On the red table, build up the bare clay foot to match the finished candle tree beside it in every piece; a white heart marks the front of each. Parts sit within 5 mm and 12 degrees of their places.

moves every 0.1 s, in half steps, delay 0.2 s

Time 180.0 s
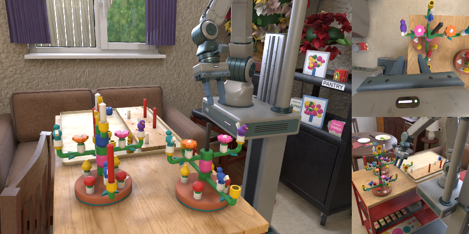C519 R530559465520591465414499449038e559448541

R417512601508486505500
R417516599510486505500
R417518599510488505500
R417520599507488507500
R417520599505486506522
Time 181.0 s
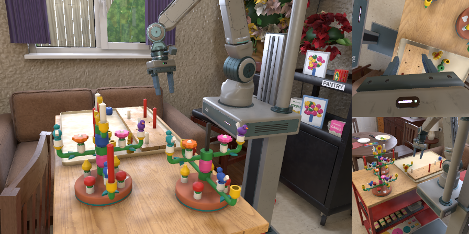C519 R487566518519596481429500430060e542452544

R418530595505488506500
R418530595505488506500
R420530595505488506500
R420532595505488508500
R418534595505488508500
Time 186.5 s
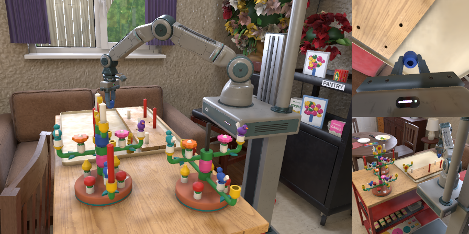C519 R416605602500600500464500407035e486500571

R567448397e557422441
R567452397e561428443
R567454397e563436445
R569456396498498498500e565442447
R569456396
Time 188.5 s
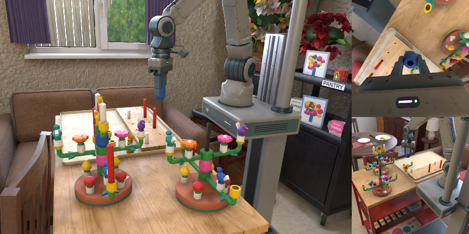C519 R487560491500600500464500407035e548452534

R569476394
R569480394
R570484392500498498500
R570488392
R567498397500500500500
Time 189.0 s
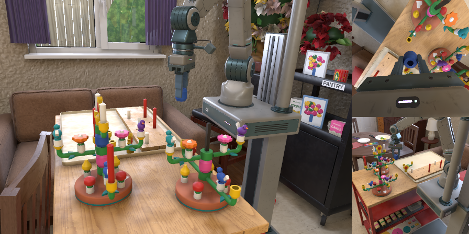C519 R505554463500600500464500407035e553453526

R560508407e515526441
R542520435
R523524466
R507516489
hold
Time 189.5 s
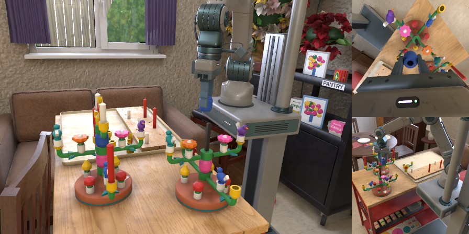C519 R522554437500600501465501406035e555459511

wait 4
R500500502
hold
R500500502
hold
hold
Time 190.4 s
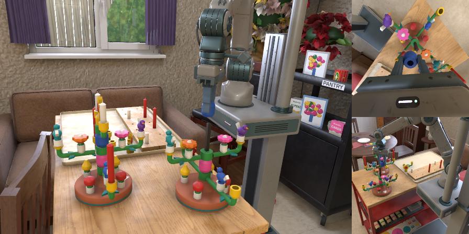C519 R522557436500600500465500406035e555460510

R501502490
R502506478
R502512472
R502512476
R501510486
R501508494
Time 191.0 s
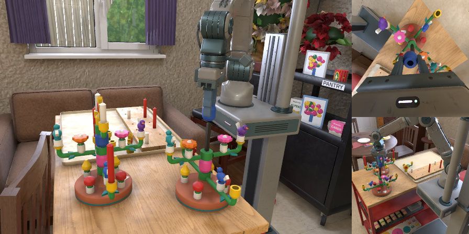C519 R523559432500600500465501406035e555462507

R500510498
R500510500
R500508502
R500506502
R500504502
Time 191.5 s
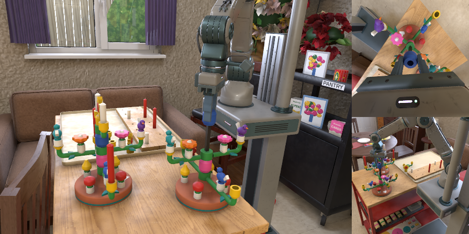C519 R523561430500600500465500406035e554464504

R500502500
hold
hold
R500516500
R500536500
R500560500
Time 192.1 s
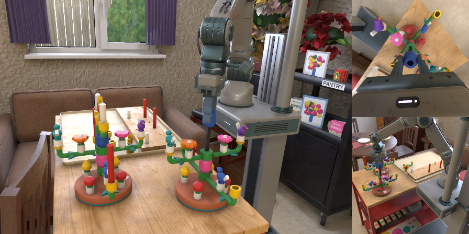C519 R523562430500600500465500406035e554464504

R500570500
R500566500
R500550500
R500532500
R500520502
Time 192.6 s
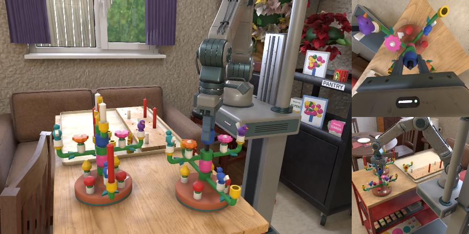C519 R523577430500600501465501406035e553469498

hold
R500502500500500500515
hold
hold
hold
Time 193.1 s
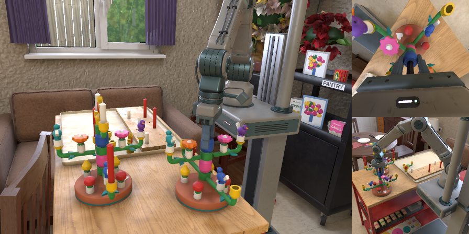C519 R523582430500600500465500406037e552471497

R500498502
hold
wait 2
R500484500
R496468504
R480450518500506500500
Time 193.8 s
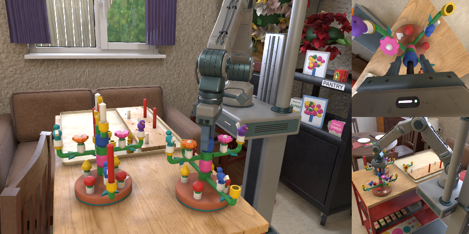C519 R523582431500600500465500406050e552471497

R461442535500514500500
R435452555500520500500
R418472571500524500500
R407492578500526500500
R407504580500526500500
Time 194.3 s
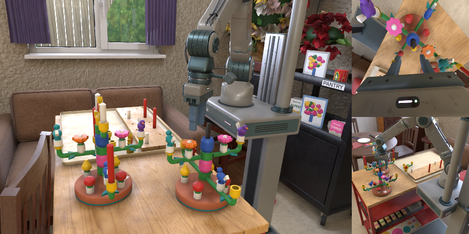C519 R513569439500600500455500411050e551465504

R407512580500526500500
R407518578500524500509
R407524578500524500500
R409530576500524500500
R409534577500524500500
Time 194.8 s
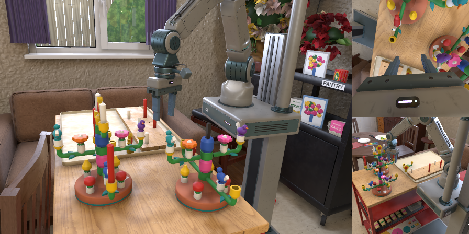C519 R488572461500600500435500424059e542463512

R409536574500524500500
R411538575500524500500
R411542575500522502500
R413548573500522502500
R413552573500522500500
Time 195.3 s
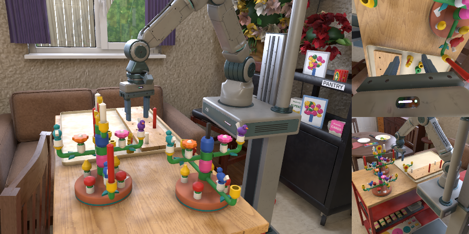C519 R464581481501600500420500440059e529468514

R416556571500522500500
R420562567500522502500
R429568560500520502500
R440570549500518500500
R463560531
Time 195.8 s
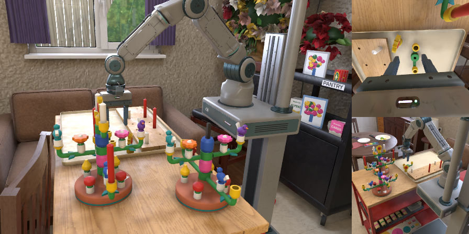C519 R442597500500600500410500457059e511480516

R483542515
R496520504500500502500
hold
hold
hold
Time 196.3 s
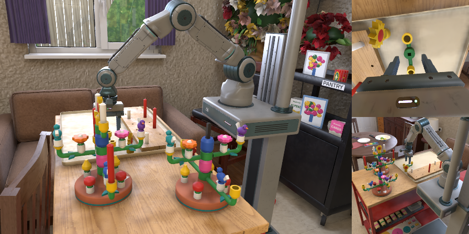C519 R435608506500600500407500463059e501490517

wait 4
R502514500
R504530502500498500500
R504544504
R502548504
R500540502
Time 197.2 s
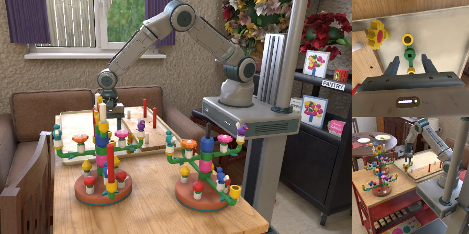C519 R436611506500600500407500462059e500492517

R498526500
R500512500
hold
hold
R500500500500500500460
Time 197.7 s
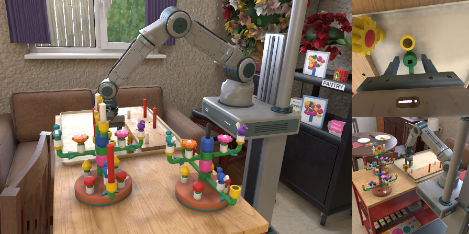C519 R436620506500600500407500462059e497497516

R500500500500500500460
R500500500500500500460
hold
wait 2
R500482502
R502462500
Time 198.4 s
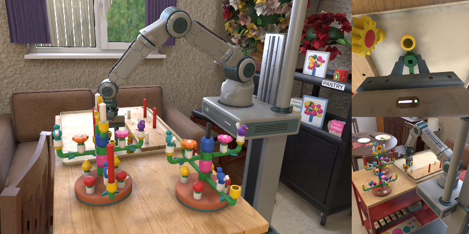C519 R436620506500600500407500462034e497497516

R515432491
R532410479
R549400462
R566404453
R575412446
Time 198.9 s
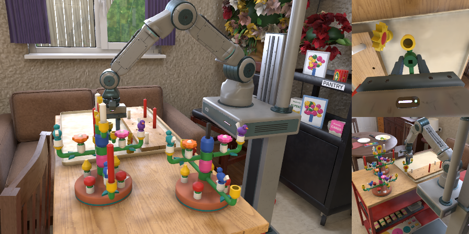C519 R439607504500600499407499462034e503487516

R581420443502498498500
R586426439
R588430435500498500500
R590434435
R590438435500498498500
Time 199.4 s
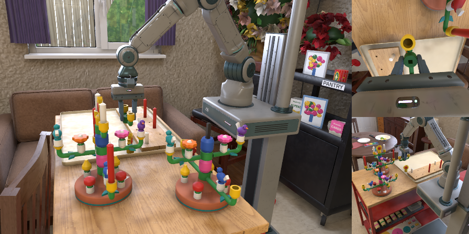C519 R458584489500600500408500462034e524470514

R592442434
R592444432
R594448432500498500500
R594452432
R596456430
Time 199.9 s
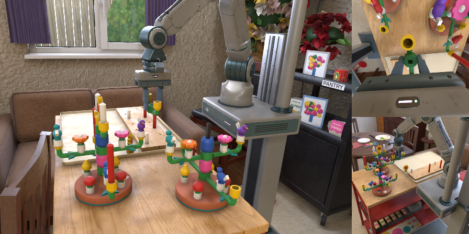C519 R482568472500600500408500461034e543460515

R599458428
R599464428
R599474428500498498500
R592490432
R582506439
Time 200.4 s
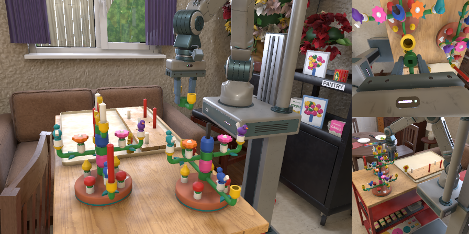C519 R508556452500600500408500460034e556457516

R554522458
R528528480
R508520495
hold
hold
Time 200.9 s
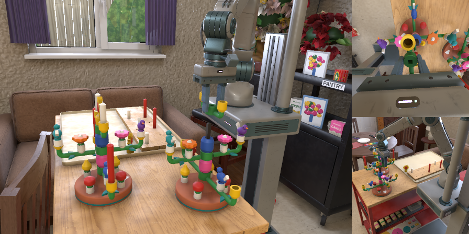C519 R526559439500600500409500459034e562459510

hold
hold
R495498486
R490500471
R487504461
R487506461
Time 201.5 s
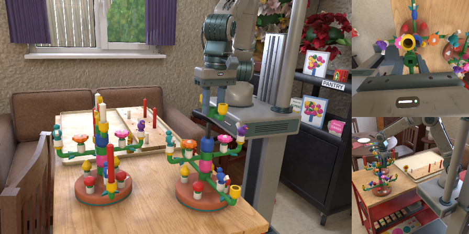C519 R526559438500600500409500459034e561460509

R490506473498500502500
R495506486
R498508496
R500510500
R500510500
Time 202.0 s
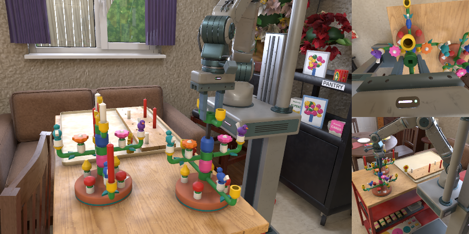C519 R523561430500600499409499459034e560464503

R500508500
hold
hold
hold
R500516500
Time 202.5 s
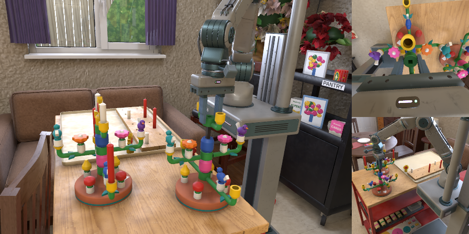C519 R523563430500600499409499459034e559465502

R500530500
R500538500
R500534500
R500528500
R500520500
